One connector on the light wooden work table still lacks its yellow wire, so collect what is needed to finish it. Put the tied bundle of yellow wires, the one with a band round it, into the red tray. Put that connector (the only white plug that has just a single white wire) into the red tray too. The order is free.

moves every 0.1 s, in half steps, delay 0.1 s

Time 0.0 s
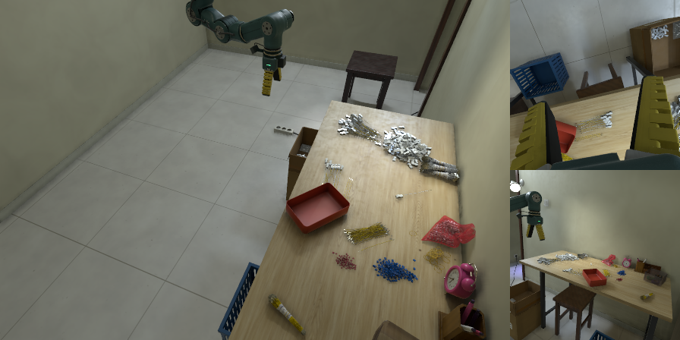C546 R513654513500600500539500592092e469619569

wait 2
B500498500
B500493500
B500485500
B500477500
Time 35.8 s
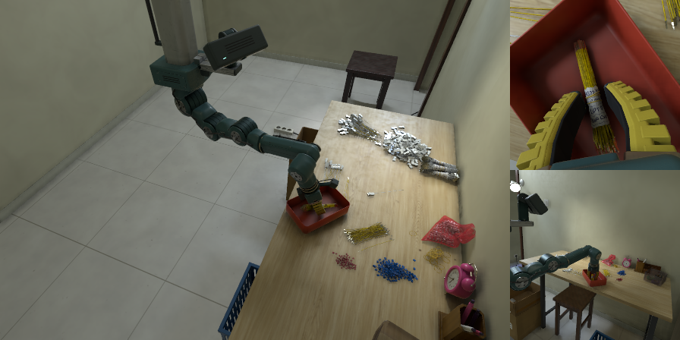C546 R555727423537593504512500401028e485680478

hold
hold
hold
hold
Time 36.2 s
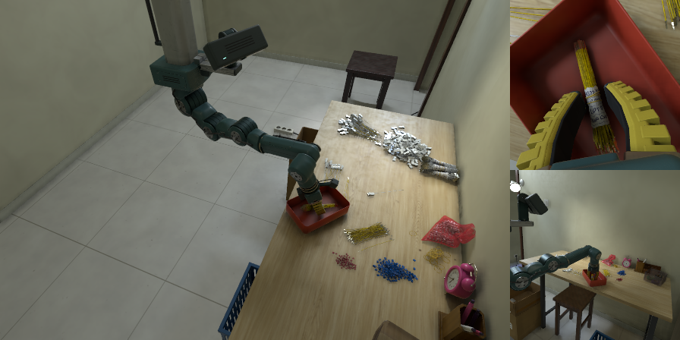C546 R555727423537593504512500401028e485680478

hold
hold
hold
hold
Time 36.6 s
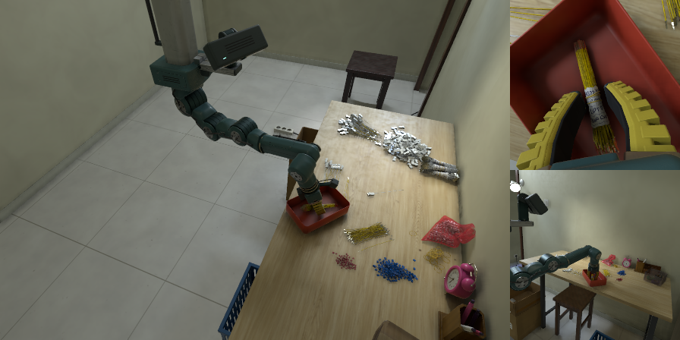C546 R555727423537593504512500401028e485680478

hold
hold
hold
hold
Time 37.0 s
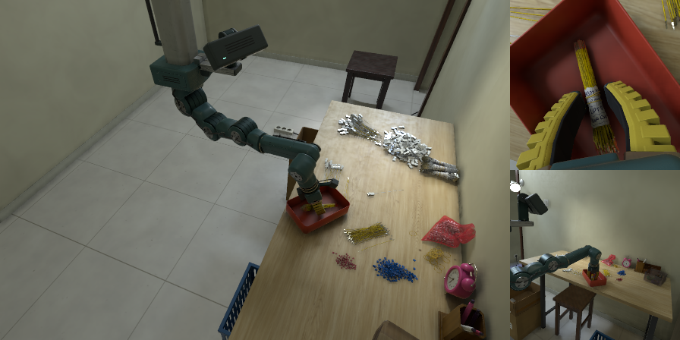C546 R555727423537593504512500401028e485680478

hold
hold
hold
hold
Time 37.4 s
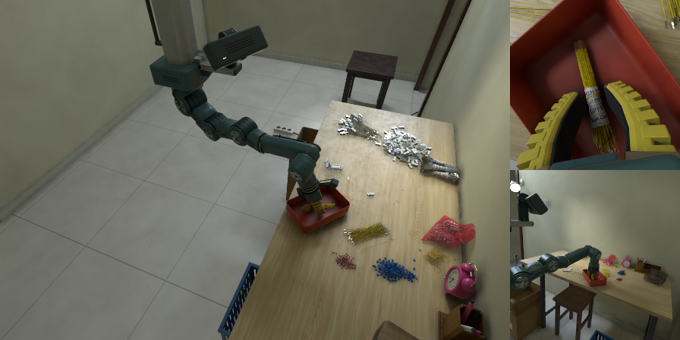C546 R555727423537593504512500401028e485680478

hold
hold
hold
hold
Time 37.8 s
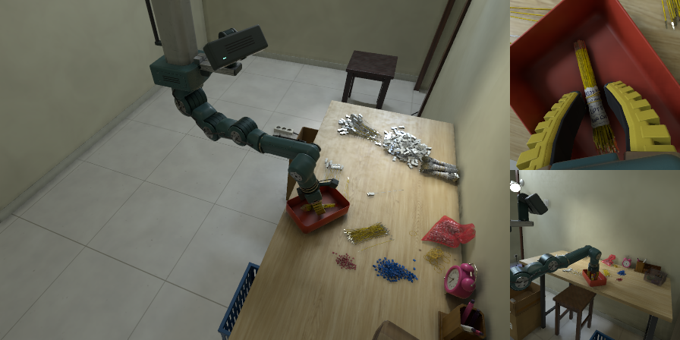C546 R555727423537593504512500401028e485680478

hold
hold
hold
hold
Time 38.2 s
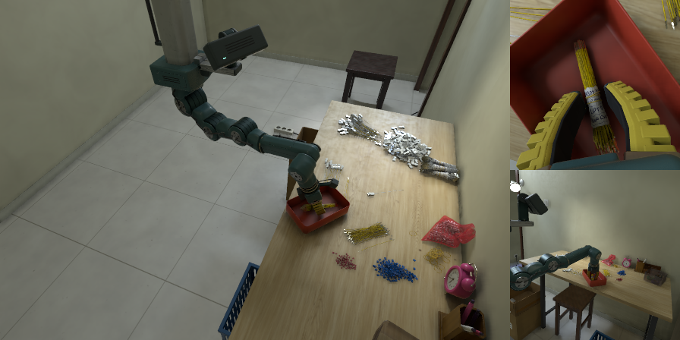C546 R555727423537593504512500401028e485680478

hold
hold
hold
hold
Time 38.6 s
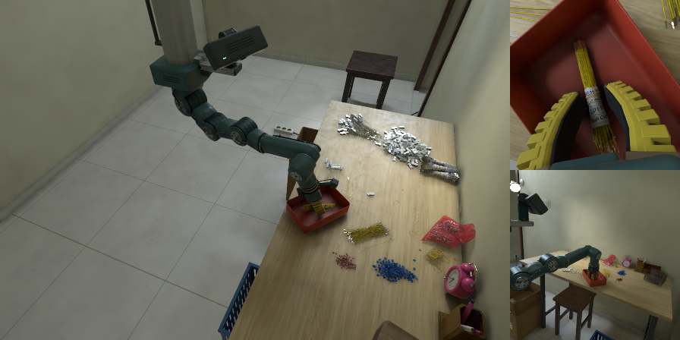C546 R555727423537593504512500401028e485680478

hold
hold
hold
hold
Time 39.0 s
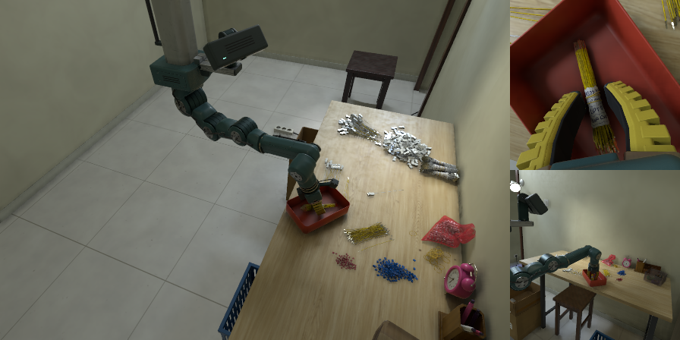C546 R555727423537593504512500401028e485680478

hold
hold
hold
hold
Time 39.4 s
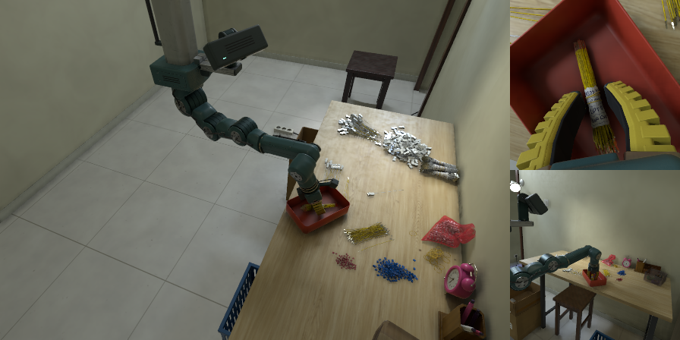C546 R555727423537593504512500401028e485680478

hold
hold
R500466500
R502432501500502500508
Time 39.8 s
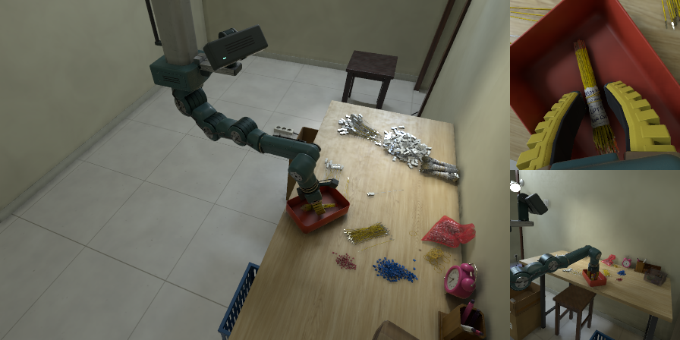C546 R555727423537593505512500401028e485680478

R507406499498504495500
R513408505498508487500
R540428518497512477500
R570462530497516473500
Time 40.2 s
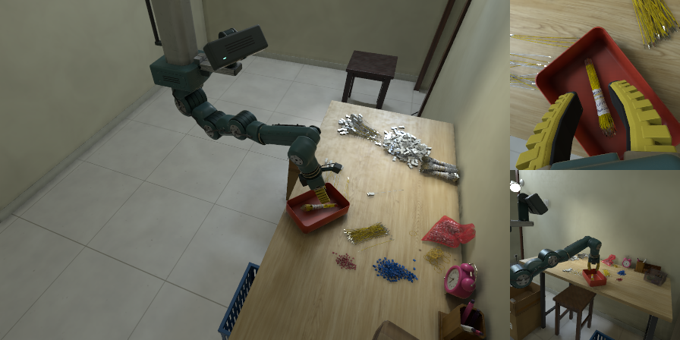C546 R559706424546589500506497400037e485673480

R591490538497518469500
R596506538498520467500
R593516539498518467500
R593514539497518464500
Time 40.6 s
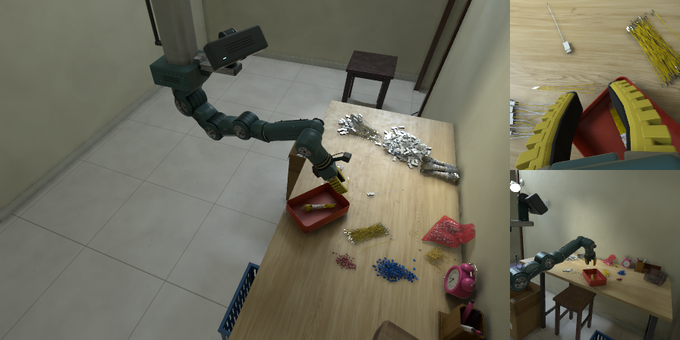C546 R578706432564577491491496400037e488681487

R594514537499518465500
R590516537498516467500
R579512531499514469500
R561512525500510475500
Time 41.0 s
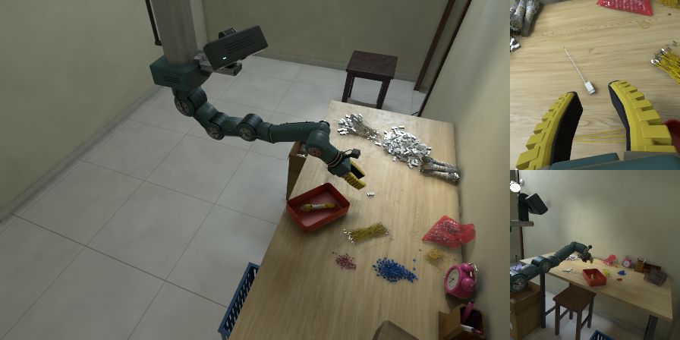C546 R595709439577562484480498402037e492687493

R535506515500506484500
R513504505
hold
hold
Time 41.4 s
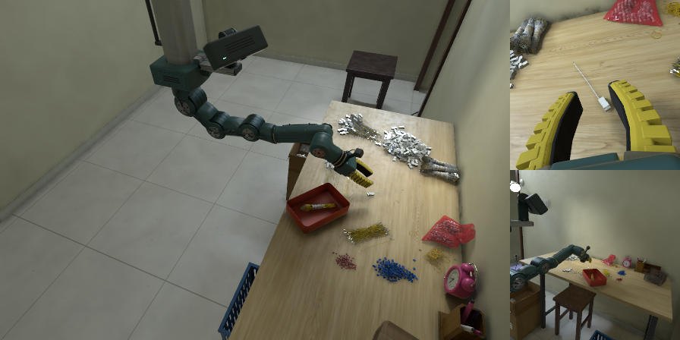C546 R602710442581555481477501403037e494690496

hold
hold
R512528495
R524556490498498499500
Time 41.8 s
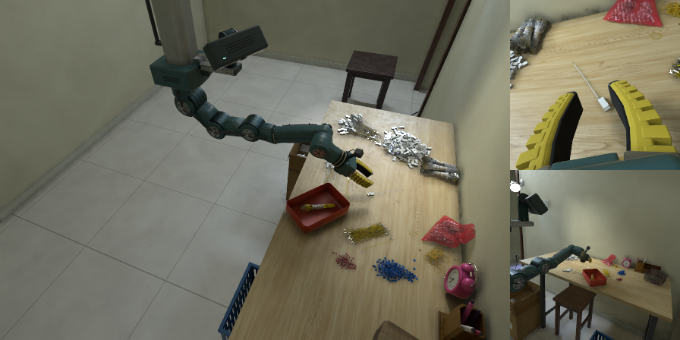C546 R602710442582554481477500403037e494690496

R527566492
R523558492
R519548495
R514536496
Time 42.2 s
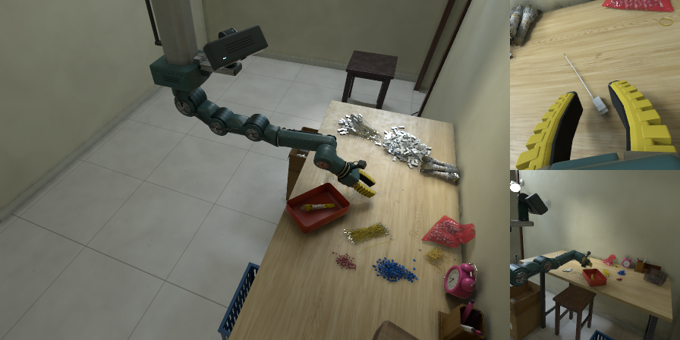C546 R608724440582554481478500403037e499687494

R510522499
R504514500
R503506499
hold
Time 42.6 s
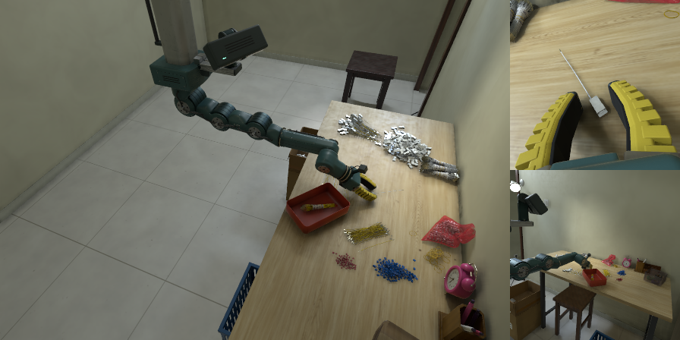C546 R609727440582554481478500403037e500685493

R500506500499500502470
hold
hold
hold
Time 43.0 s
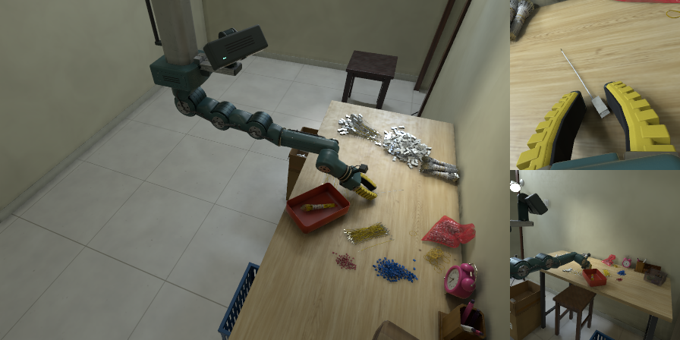C546 R610727441582554481478500402022e500685493

hold
hold
R497496498
R495480497500500500497
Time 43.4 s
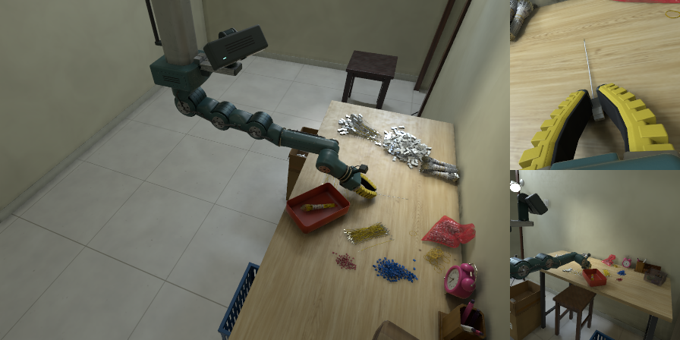C546 R609727440582554481478500403009e500685493

R494458499500500500504e492504502
R489440503
R483434506500500500506
R475434507
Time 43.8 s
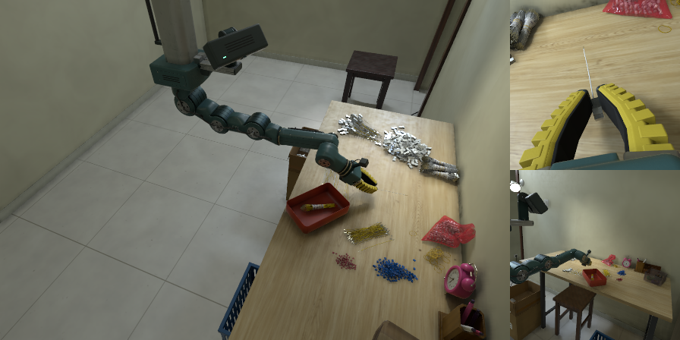C546 R607718440582554481477499403009e499686494

R474438506
R476444505
R485462503
R495482502
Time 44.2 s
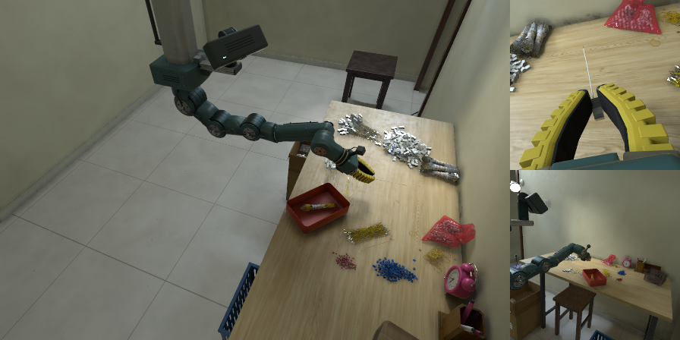C546 R602705441582554481477499403009e494688495

hold
hold
hold
hold
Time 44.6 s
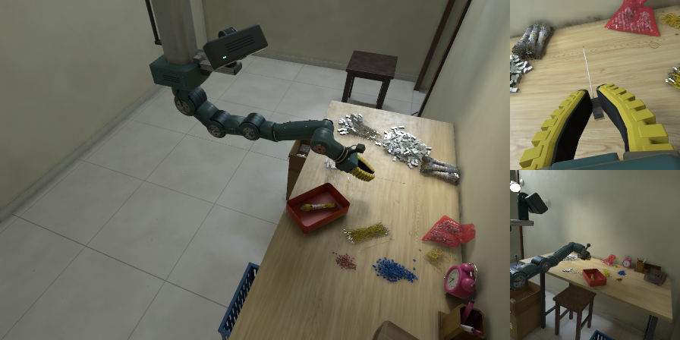C546 R602704441582554481478500403009e494687495

hold
hold
R474496485
R443492470501498503500
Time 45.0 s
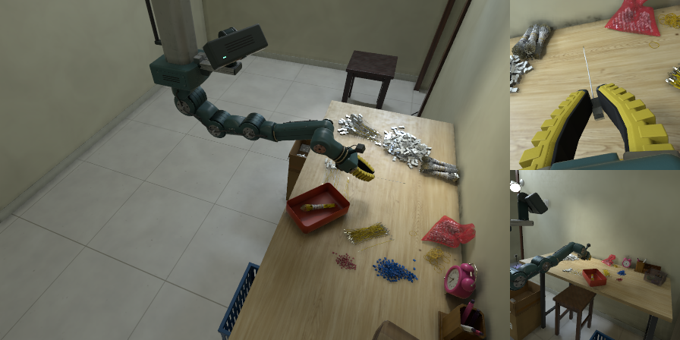C546 R602704441582554481478500403009e494687495

R419494457502488508500
R409492449502480513500
R406490447502474517500e464488445
R401490447503472520500e468476443
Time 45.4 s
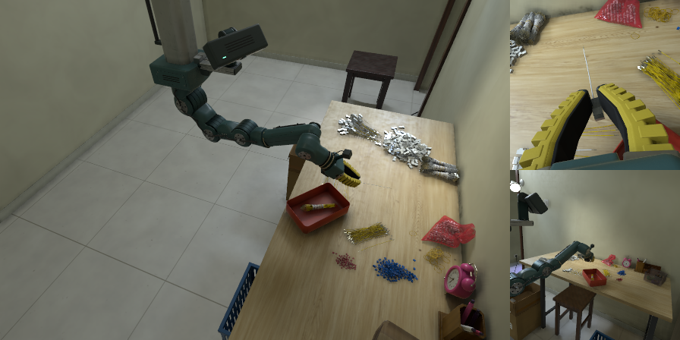C546 R582702431579560491489499401009e485690487

R399488448503472520500e471468442
R399488448503474520500
R401490447501474519500
R403492448499472518500
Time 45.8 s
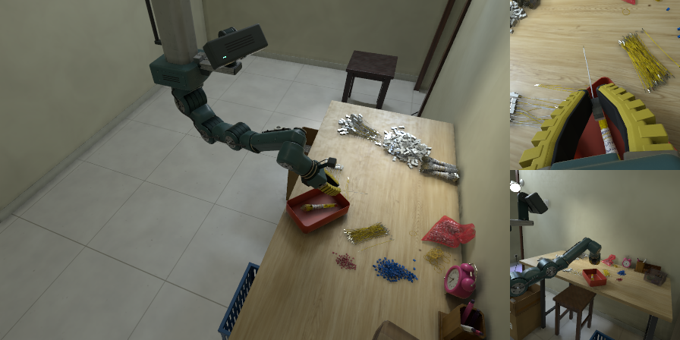C546 R561700420571570505508500400009e479683475

R410510452499474518500
R425532462497476517500
R454556479498484512500
R483568493498492508500
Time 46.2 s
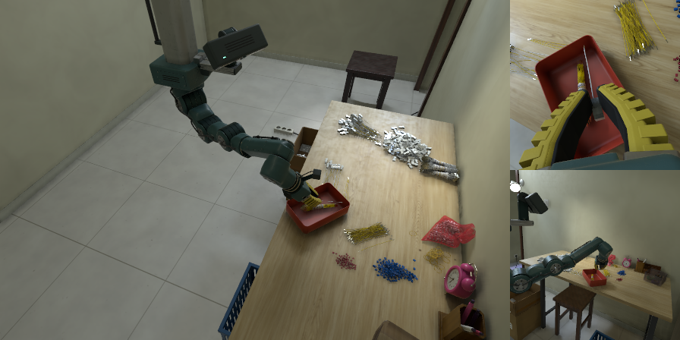C546 R545706412561578515525500403009e474679467

R500566500
R502552501499500502500
R500544500498500508500
R498538499495500518500
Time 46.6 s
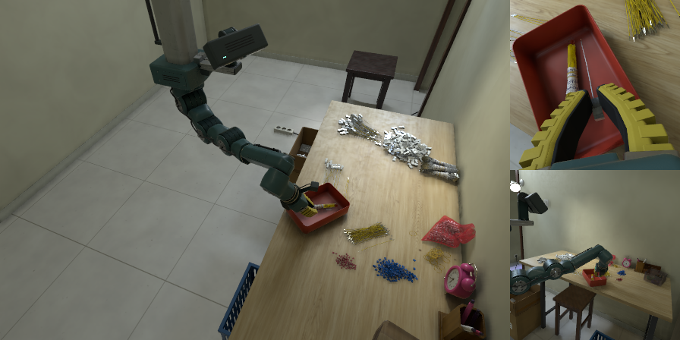C546 R545718412558580516526500403009e475684468

R498532499493500521500
R497530498494500519500
R494528499495500518500
R496522500497502514500
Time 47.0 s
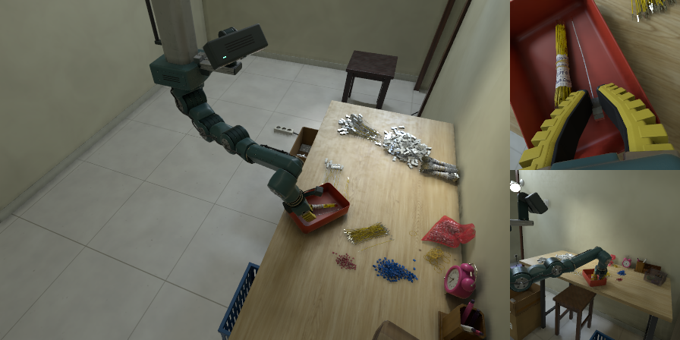C546 R545724412547587513527500404009e478682468

R498514499497502510500
R498510499499500506514
hold
hold
